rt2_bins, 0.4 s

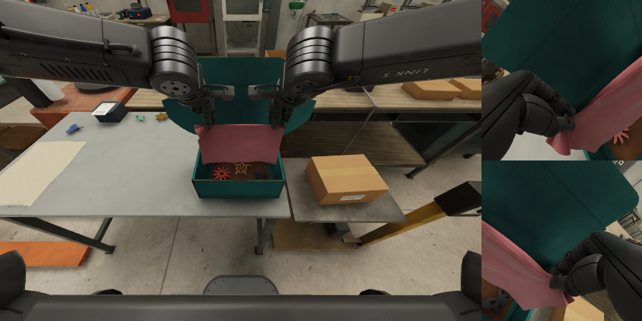R 484 -88 309, 0 0 -100, 100 -1 0, 0, tips 12 33 105, 18 44 106, 3 43 106, -11 38 102, -23 40 92. L 486 84 309, 0 0 -100, -100 1 0, 0, tips 13 -30 105, 21 -41 105, 6 -42 106, -9 -36 47, -18 -35 43. Base. Head 0 50. Camera 131 0 575, 64 0 -77, 0 -100 0

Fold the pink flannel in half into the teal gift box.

0 116 130 96 128 128 130 255 128 128 128 128 128 128 128 128 128 128 128 128 128 128 128 116 130 96 128 128 130 255 128 128 128 128 128 128 128 128 128 128 128 128 128 128 128 128 128 128 128 128
